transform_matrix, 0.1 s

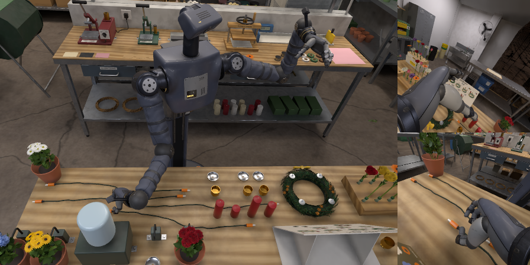R 335 -508 48, -7 -48 -87, -99 15 0, 16, tips 18 25 106, 17 69 108, 6 43 74, -10 40 66, -21 39 59. L 387 381 606, 48 -78 -40, -88 -44 -20, 96, tips 15 12 123, 21 -106 124, 4 -106 125, -13 -107 122, -28 -104 102. Base. Camera 993 -514 1114, -60 38 -71, 48 88 7
right matrix: -0.135 -0.988 -0.071 0.335 -0.862 0.153 -0.483 -0.508 0.489 -0.004 -0.873 0.048; gripper: 0.016; thumb: 0.018 0.025 0.106; index: 0.017 0.069 0.108; middle: 0.006 0.043 0.074; ring: -0.010 0.040 0.066; little: -0.021 0.039 0.059
left matrix: 0.021 -0.879 0.477 0.387 -0.443 -0.436 -0.783 0.381 0.896 -0.195 -0.398 0.606; gripper: 0.096; thumb: 0.015 0.012 0.123; index: 0.021 -0.106 0.124; middle: 0.004 -0.106 0.125; ring: -0.013 -0.107 0.122; little: -0.028 -0.104 0.102
base: 0.000 0.000 0.000

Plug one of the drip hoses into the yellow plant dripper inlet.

right matrix: -0.160 -0.984 -0.080 0.334 -0.862 0.179 -0.475 -0.514 0.481 -0.007 -0.876 0.036; gripper: 0.015; little: -0.021 0.039 0.060
